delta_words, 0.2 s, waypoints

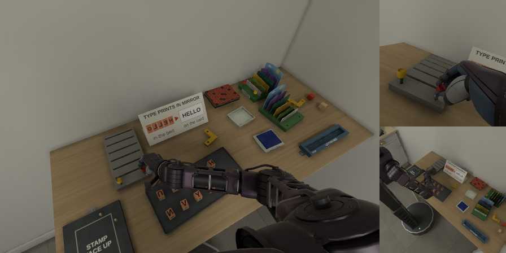R -173 641 289, -48 88 -1, -43 -22 88, 11, tips 13 28 104, 20 51 105, 5 52 105, -8 34 49, -18 33 45. Base. Camera 698, 0 79 61, 100 0 0

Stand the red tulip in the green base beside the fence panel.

R up 13 away 1 close 11t501513496i499495498m500494497r500501498l500501499 B500500500
